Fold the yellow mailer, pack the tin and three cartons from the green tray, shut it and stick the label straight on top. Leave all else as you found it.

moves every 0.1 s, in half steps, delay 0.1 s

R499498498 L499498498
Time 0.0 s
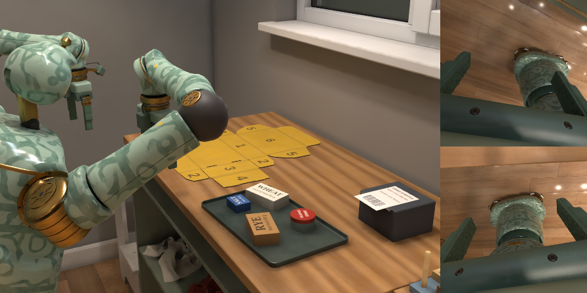C521 R462624550500600500558499418110e491576485 L396623624501600500558499419110e324565619

R499496498 L499496498
R497490499e496490497 L499490498e499480489
R497480499e492480498 L496480497e498464480
R496470497502500499500e490472494 L496470497e498454480
R496464497e486464492 L498464496e499448482
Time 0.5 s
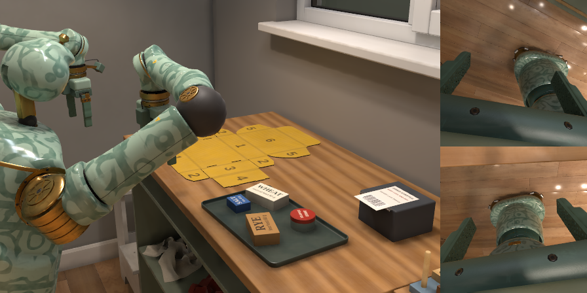C521 R461620550501600500558500418110e490572484 L396619624501600500558499419110e324558616

R499458498e482456492 L499458498502500499500e500442479
R499450498e480454493 L497452499e500442479
R499448498e481454494 L497448499e498454492
R499454498e483456493 L500452500e499452489
R498460501e483458493 L500460500e501448486
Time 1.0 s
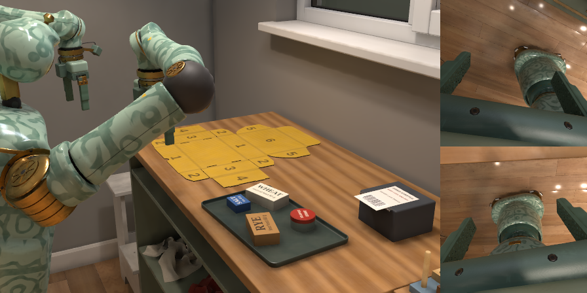C521 R461607550501600500558500418110e485559481 L396606624501600500558500419110e324544612

R499460498e484458495 L499460498e501454490
R499458498e484458495 L499458498e499456494
R498460501e484460495 L499460498499500498500e501452490
R498460501e484458495 L499460498e500450488
R499458498e484456495 L499458498e501454493
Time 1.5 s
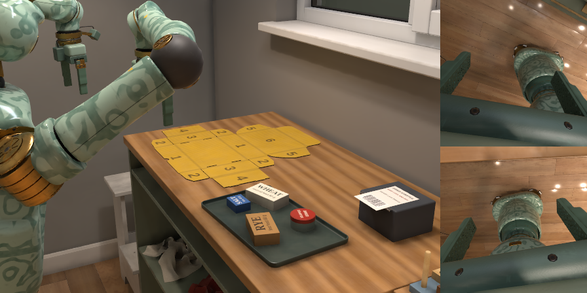C521 R461595550501600500558500418110e480547480 L395595624502600500558499419110e324530609

R499456498e484456495 L500456500e501458497
R500458500e484458495 L500458500e502456495
R500458500e484458495 L500456500e502456495
R499456498e485456497 L499456498e501458497
R499458498e485458497 L499458498e502456495
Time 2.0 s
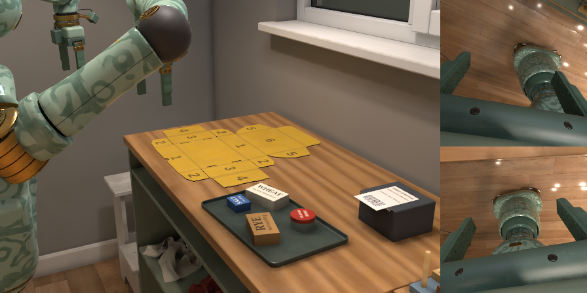C521 R461584550501600500558500418110e476535479 L396583624502600500558499419110e325518608

R500458500e485458497 L500460500e502456495
R500456500e485456497 L500458500e503458496
R500460500e487460498 L500460500e503456494
R500462500e487460498 L499460498e504458495
R500458500e487458498 L502456499e500462500
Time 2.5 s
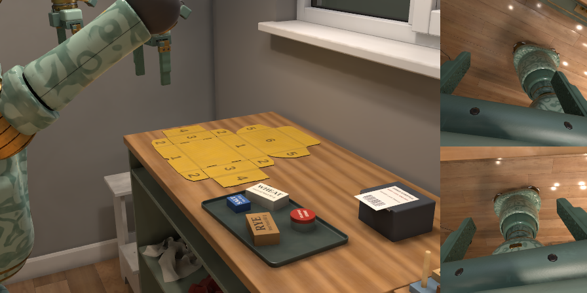C521 R461573550501600500558500418110e472523478 L396572624501600500558499419110e325506606

R500458500e487458498 L500458500500500500500e502460499
R500460500e487458498 L500460500e503458496
R500458500e488458500 L500458500e502460499
R500458500e488458500 L500458500e501460497
R500460500e488460500 L500460500e501462497
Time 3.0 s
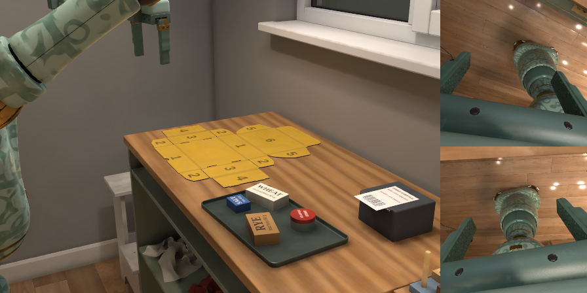C521 R461561550501600500558500418110e468512478 L396560624501600500558499419110e326495606

R500460500e488460500 L500460500e502462499
R500466500e491462500 L502466499e503462501
R500474500500500500500e496466500 L502474499e504464503
R502482499e496478500 L500482500e504476503
L500490500
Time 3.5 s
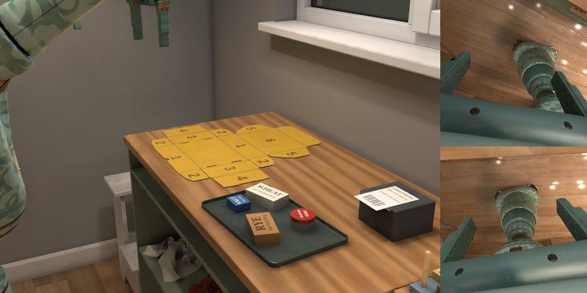C521 R462553550501600500558500418110e466502478 L396552624501600500558499419110e327485606

L500496500498500501500
hold
R497496499500500500500
R497496499
hold
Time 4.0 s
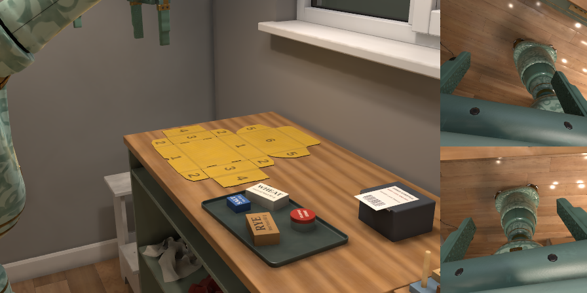C521 R462553550500600500558500418110e466502478 L396552624501600499558499419110e327485606

L498498501
L494498506502500499500
L486496517502498495500
L477494529500496491500
L467494541500496491500
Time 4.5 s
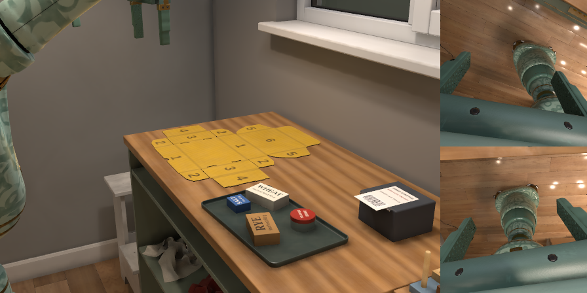C521 R462553550500600500558500418110e466502478 L393552628504600500559497420110e322487607

L461498549500496488500
L452504554499496485500e437534514
L447510557498496483500
L443522558498496483500
L444538556497498481500
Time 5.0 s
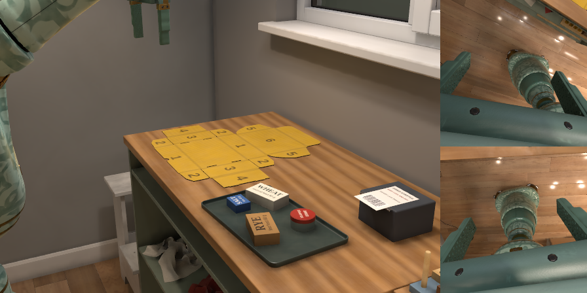C521 R462553550500600500558500418110e466502478 L380554643519598498561487422110e305499611

L452552549494502481500
L460564540492506481500
L470574532494506485500e461608521
L487580526498508488500e478618523
L509584516499514489500e501622527
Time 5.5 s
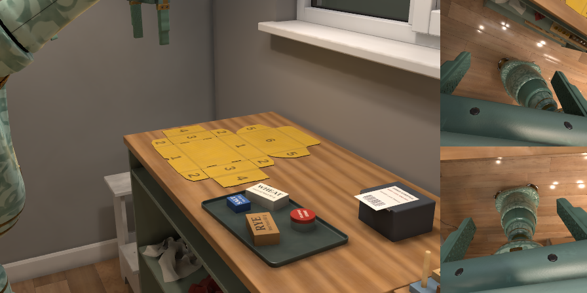C521 R461553550500600500558500418110e466502478 L371574653534594491554472420110e292528618

L536584503499522494500e525624530
L568582490502526495500e557618533
L594582481500520496500e578604530
L612590471492504502500e597588527
L623598458484488509500e608578518
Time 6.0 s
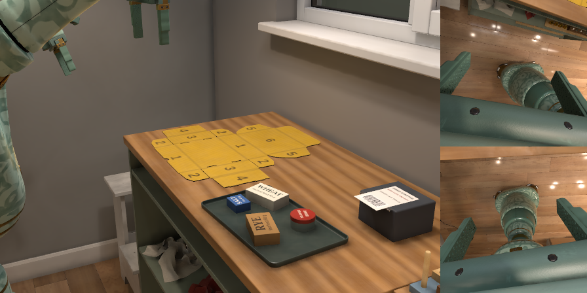C521 R462553550501600500558499418110e466502478 L391598650535592481539467414110e309559626

L630596445484482513500e618564511
L631584435490484515500e623548504
L626566431497488515500e622530497
L617550430504490516500e618516490
L606536431510492515500e610504485
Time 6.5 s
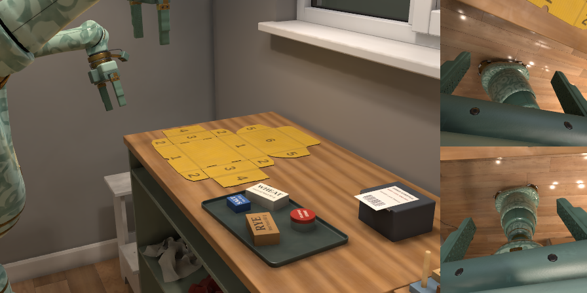C521 R462553550501600500558499418110e466502478 L426619632523595478553469421110e342570626

L597524436515494510500e601496481
L584514445518496508500e590490478
L570506453519496506500e576484477
L560502460518496504500e567482477
L547498470514498501500e551486481
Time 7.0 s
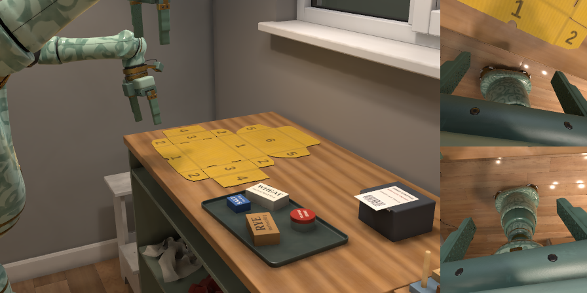C521 R462553550501600500558499418110e466502478 L448623618515599495558487419110e367567620

L536498478512500500500e537488484
L524496485509500500500
L511496492
L504498498502500499500
hold
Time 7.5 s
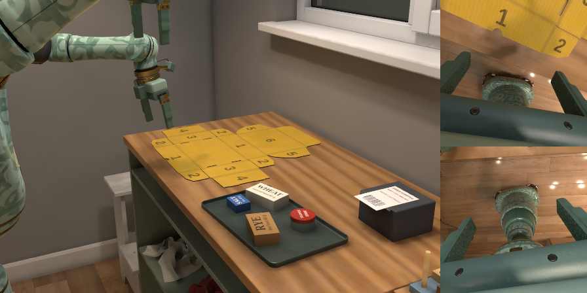C521 R462553550500600500558499418110e466502478 L454623614515599502558493419110e373565617

hold
L497498499
hold
R497500499501502502500
R493504504503504505500
R487508509506506511500e504506503
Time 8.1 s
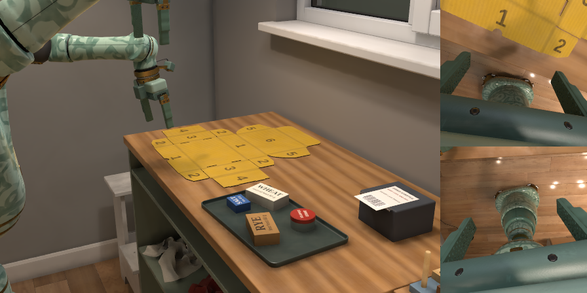C521 R461553550499600500557501418110e467503478 L454623614515599502558493419110e373565617

R481510515507512517500e504508500
R474510519509518520500e509514500
R466512525510522526500e512520500
R460512531512526534500e514526501
R458508536513532541500e517530498
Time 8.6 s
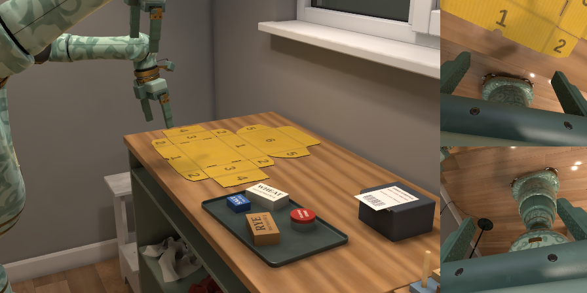C521 R454556556481598509542517411110e469507478 L454623614515599502558493419110e373565617

R454502541512538548500e518532495
R452494546510546556500e519536497
R455486552507552562500e520542498
R463476557502558570500e520548496
R474466562497564579500e519548494
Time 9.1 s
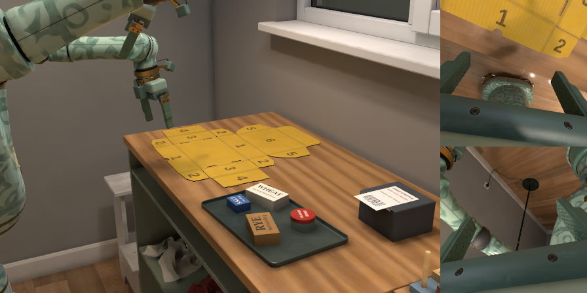C521 R442556569445576533488532406110e474518478 L454623614515599502558493419110e373565617

R491458567492568589500e518550495
R511452567486570596500e518554488
R538454566480572605500e517558486
R567462564474574615500e516560487
R596478559470572621500e513562486
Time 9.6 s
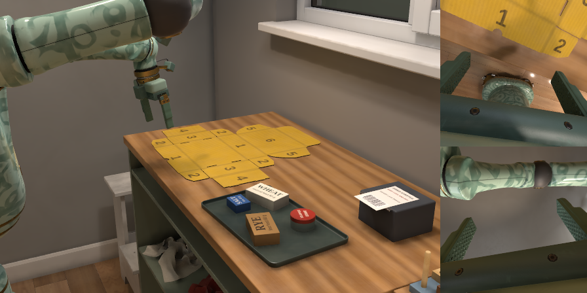C521 R445545587434526570425476438110e478531476 L454623614515599502558493418110e373565617

R620500548467572627500
R638530536462570635500
R649562519461568637500
R650598500462570639500
R644632480463570641500
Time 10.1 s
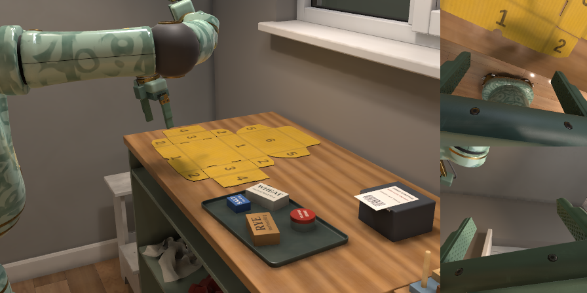C521 R480553597483501598493400499110e480547471 L454623614515599502558493419110e373565617

R626658459465572640500
R603676439463574636500
R578678421464574627500
R551666410463572611500
R529640407463566595500
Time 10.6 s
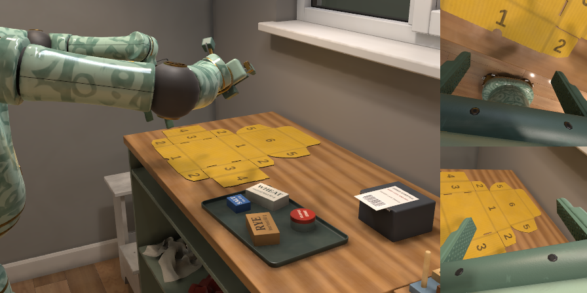C521 R509597582526544586593466489110e479562464 L454623614515599502557493418110e373565617

R514608408464560576500e497518486
R507580412464552559500e497514490
R503556418464544547500e497508495
R500536425468536538500e500502496
R499520432471530530500e501500497
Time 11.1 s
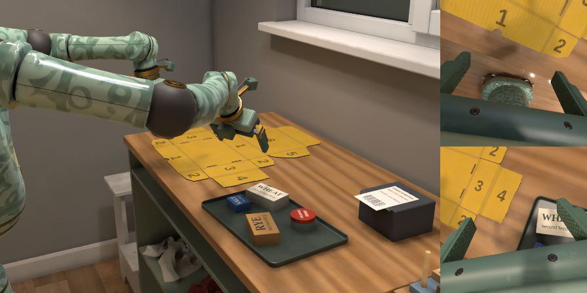C521 R512621558522583551582512445110e478566461 L454623614515599502558493419110e373565617

R498510437472526524500e500500500
R497504445475522521500e501498502
R497500449477518517500e501498502
R498496455480516513500e501498502
R498494462482512510500e501498502
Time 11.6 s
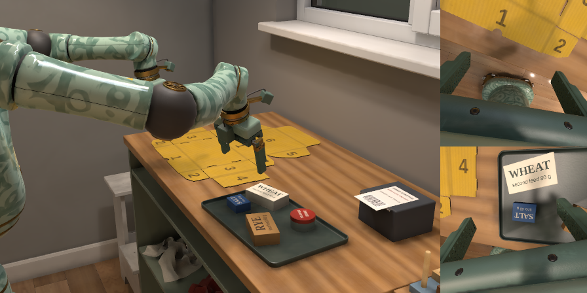C521 R511624543512596526565512425110e478565460 L454623614515599502558493418110e373565617

R498494467484510509500e501498502
R499494473488508507500e501498502
R498496480491506505500e499498503
R498496488e500500500
R499498494498500501500
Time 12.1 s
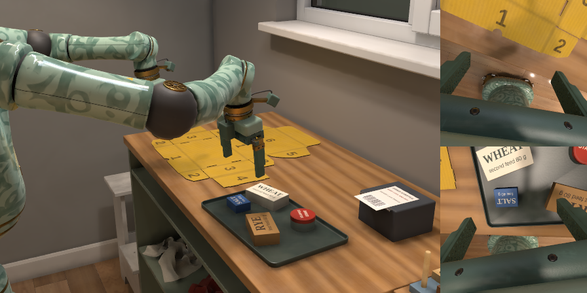C521 R511623535508599514558507419110e479565460 L454622614515599502558493419110e373565617

R499500498498500501500
hold
hold
hold
hold
hold
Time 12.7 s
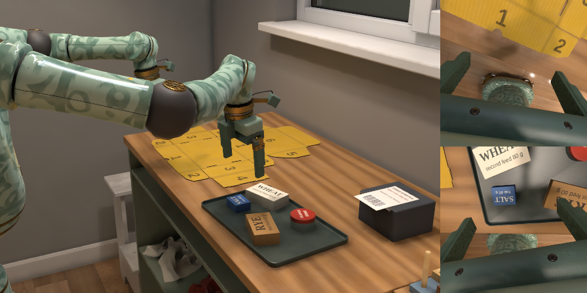C521 R511623535507599514558507419110e479565461 L454623614515599502558493419110e373565617

hold
R497496499
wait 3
B501501500
B502504498
R500500500 L500500500 B505509496
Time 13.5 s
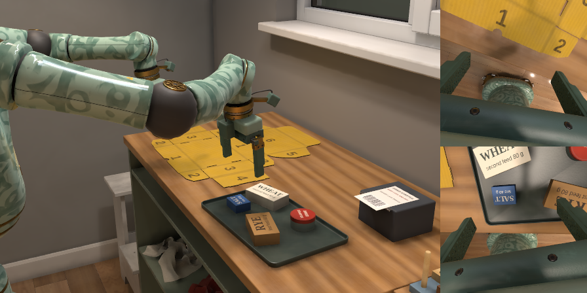C521 R510622535507599514558507419110e478565461 L454622615515599502557493418110e373565618

B508515495
B511521494
B514525492
B516529490
B518532488
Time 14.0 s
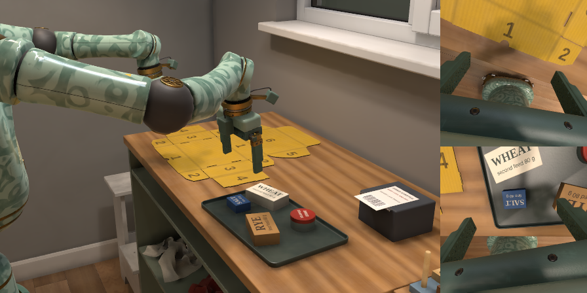C521 R510622543508599514556507417110e476565471 L456623624515599502555493417110e375565631

B520536487
B522539487
B523541486
B524542485
B524543485
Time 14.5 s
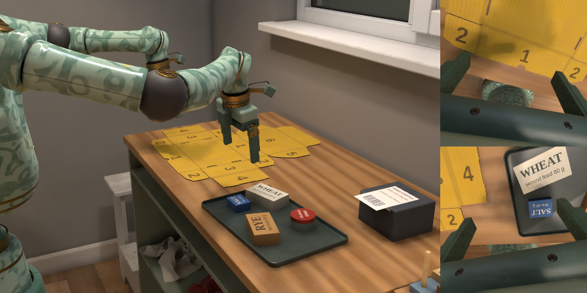C521 R510622559508599513551507414110e472565490 L460623643515599501551493414110e380565655

B524544485
B524543485
B524542485
B523540486
B521538487
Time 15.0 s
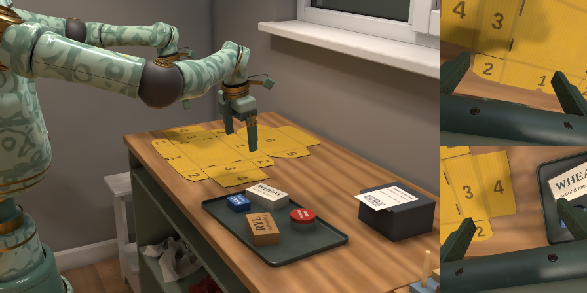C521 R511622578509599513546507412110e469565510 L466623664515599500546493412110e386565680

B519535488
B517531489
B515527490
B513523492
B510519494
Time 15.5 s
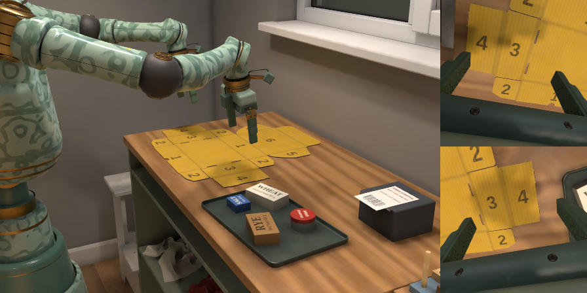C521 R512623591510599512542507410110e468565524 L471623679515599499542493410110e392565697

B507514495
B504508497
hold
hold
hold
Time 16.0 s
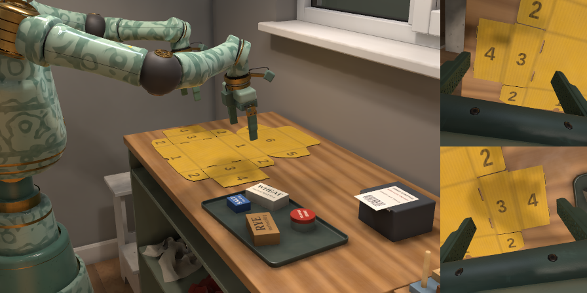C521 R513623595510599512541507409110e467565528 L472623684515599499541493409110e393565701

hold
R505506502501500497460 L503506505501500497460
R534540504505502479460 L524540528511498483460
R567578507508502461460 L546576555523498467460
R581594511512502455460 L554594566526498461460
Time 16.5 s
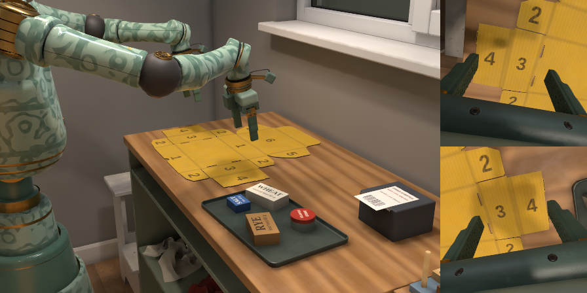C521 R518629595520597514541505409070e466570529 L476629688524597505541495409070e392571700

R578594510512502455460 L551592564526496461460
R549580505508500468465 L532580542520498473462
R521562500505500484500 L512564518508500486500
R506538499502500492500 L503540505503500494500
R500520500 L500520500
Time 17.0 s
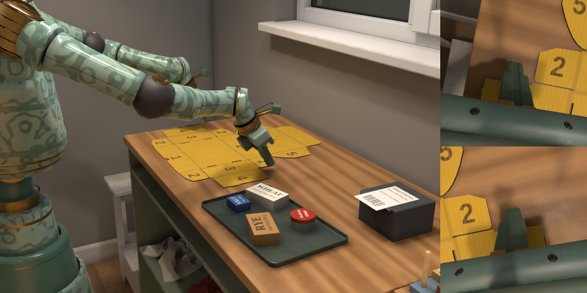C521 R532650597545587521542500409000e461581534 L485651699545587520542499409000e391581694

R500510500 L500510500
R500510500 L500508500
R499510498 L498510501
R499508498 L498510501
hold
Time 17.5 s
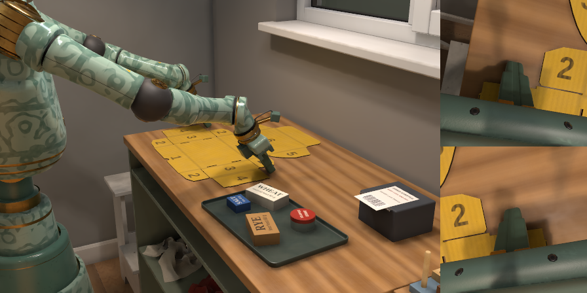C521 R532653597546586521542500409000e461582535 L485653699546586521542500409000e391582693

R500508500
hold
hold
R481506490 L479506491e486498517
R460502481 L460504481
R444502473e493502442 L444504476
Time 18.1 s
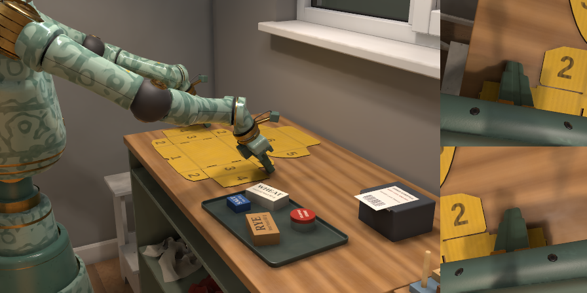C521 R530653596546586521542500409000e460582530 L483653698547586521542500409000e388582697

R439502472e493500445 L437504473
R442502473 L440504474
R445502475 L444504473
R444502473 L442504473
R445496475499500503510 L444498473499502503510
